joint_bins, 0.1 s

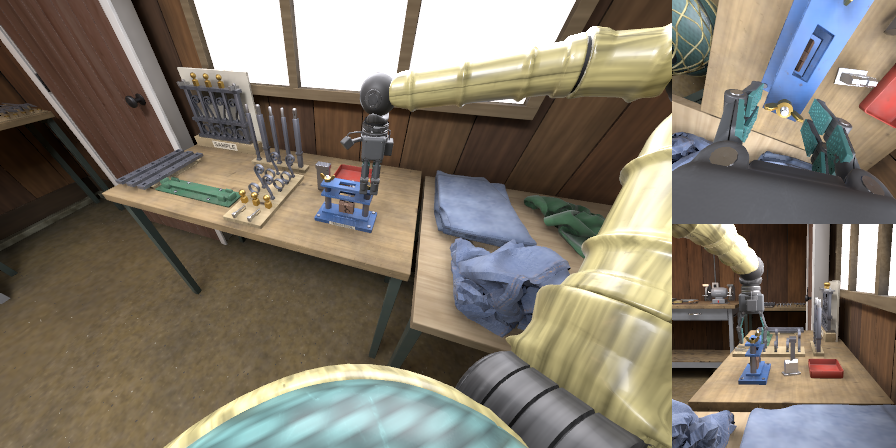R joints 151 54 36 116 -62 -78 -17, 626 -333 158, 0 -1 -100, 86 -51 0, 62. Torso joints 460. Base. Head -21 42. Camera 128 -31 515, 69 -27 -67, -37 -93 0

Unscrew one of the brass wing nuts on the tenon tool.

131 130 126 130 127 126 128 140 128 128 128 128 128 128
